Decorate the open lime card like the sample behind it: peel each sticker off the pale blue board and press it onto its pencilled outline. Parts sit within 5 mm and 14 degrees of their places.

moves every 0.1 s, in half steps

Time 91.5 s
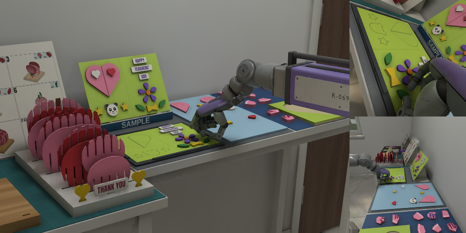C519 R528645635500600500406500533000t517534604i519561603m507533576r493529569l483531560e572594611

R513474523500512500500t500492499i499509502m499502507l499500505
R521480545500520500500t500491501i499510501m499502507r499500503
R529488563500528500500t500493502i499507501m499501505r499501503l500500505
R537496579500536500500t500496501m500501503r499501503l500500505
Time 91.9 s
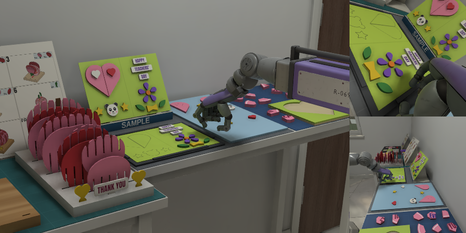C519 R533641645500600500412500547014t517524605i517571605m506535584r492530573l482531566e574591615

R542498586500542500500m500501503r500501503
R543500589500544500500m500501502r500501503l500501502
R544500592503544499500l500501502
R541504584503540499500r500501502
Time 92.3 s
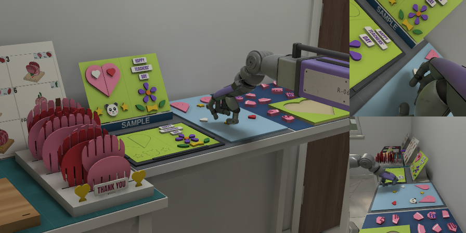C519 R541642663500600500429500571015t517524604i517572605m506536586r492531577l482531569e578591625

R535508573503536499500l500501502
R527516555501528498500
R517520536501518498500
R508514518
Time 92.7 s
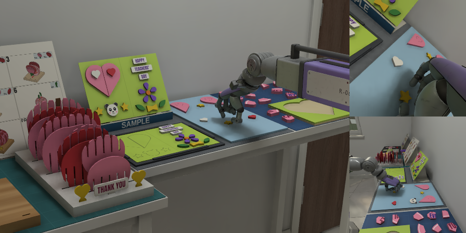C519 R546645673500600500442500582016t517524604i517572605m506536586r492531578l482532570e578593631

R503504506502504501500
hold
R501498498500500500500
hold
hold
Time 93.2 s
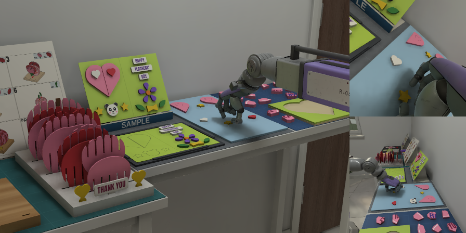C519 R546645673500600500443500582016t517524604i517572605m506536586r492531578l482532570e579594632

R502506501t500504500i500496500
R502512501t500505500i500495500
R502512501i500495500
R501506498i501495499
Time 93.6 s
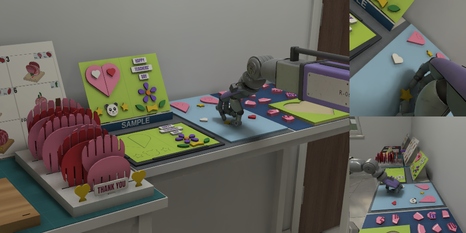C519 R546647674500600500443500582010t517528604i517568606m506536586r492531578l482532570e579595632

Rt500502500i501495499
Ri500499500
Rt500502500
Rt501503500
Rt500503499
Rt500500499i500497499
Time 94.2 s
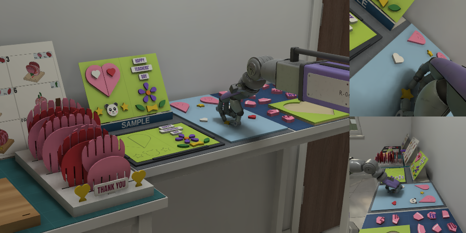C519 R546647674500600500443500582006t517530604i518566605m506536586r492531578l482532570e579595632

Rt500502498i501494498m500499498r500499497l501500498
Ri501494497m500498496r500499496l501499497
Rt501503499m500498496l501499496
Rt501504498m500499496r500499496l501499497
Ri501496499m500499497r500499496l501500497
R503496499m500499497r500499496
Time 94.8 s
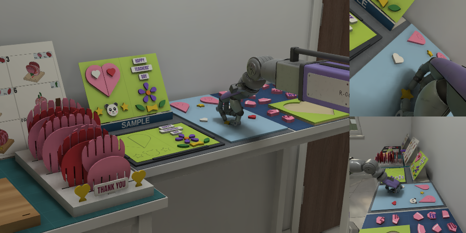C519 R546647673500600500443500582004t518530604i518564604m506534581r492530573l483531565e579595632

R502490501t500505498i500496499m500499497r500499496l501500498
R497482494t500506498i500494498m500499496r500499496l501500498
R488476484i501493497r500499496l501500497
R473476465t501507497i502492496m500499496r500500496
